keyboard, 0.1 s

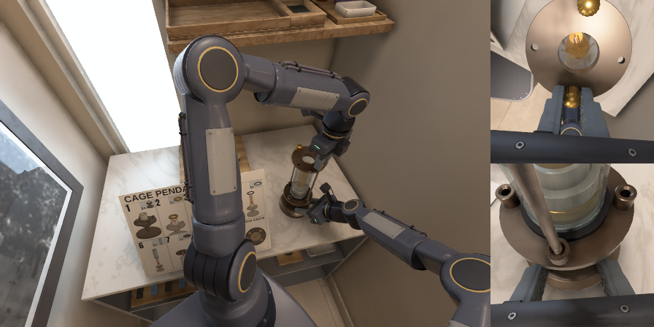R 220 773 438, -48 70 52, 73 0 68, 50. L 221 514 429, 0 100 0, 78 0 63, 17. Base. Head 54 50. Camera 1541, 0 77 64, 100 0 0

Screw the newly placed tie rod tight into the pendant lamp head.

L> e13 x3
